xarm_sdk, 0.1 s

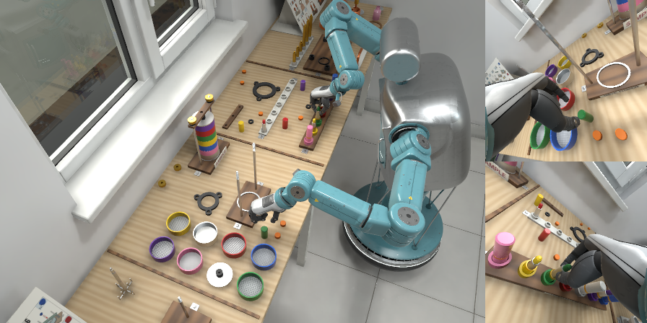R 427 -56 87, 1 0 -100, 86 -50 1, 3, tips 15 33 124, 16 58 125, 6 45 63. L 571 483 100, 0 0 -100, -98 -17 0, 24, tips 15 -19 124, 15 -74 125, 6 -44 74. Base. Camera 467 1139 1177, 15 -63 -76, -98 -17 -5
right.set_servo_cartesian([427.3, -56.4, 86.9, 179.6, 0.0, 59.7])
right.set_gripper_position(28)
right.move_thumb(15.1, 33.3, 123.9)
right.move_index(15.8, 58.2, 125.1)
right.move_middle(6.3, 44.7, 62.5)
left.set_servo_cartesian([571.0, 482.8, 99.8, -179.9, 0.2, -80.0])
left.set_gripper_position(217)
left.move_thumb(15.1, -19.5, 124.0)
left.move_index(15.2, -74.3, 125.2)
left.move_middle(6.4, -43.7, 74.1)
base.move(0.0, 0.0, 0.0)

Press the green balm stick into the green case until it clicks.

right.set_servo_cartesian([427.2, -56.7, 85.9, 179.7, 0.0, 59.7])
right.set_gripper_position(0)
right.move_thumb(16.3, 47.0, 119.7)
right.move_index(17.9, 44.3, 120.1)
right.move_middle(6.3, 44.1, 63.1)
left.move_thumb(15.3, -19.9, 124.0)
left.move_middle(6.4, -43.6, 73.6)
base.move(-0.1, -0.2, 0.0)
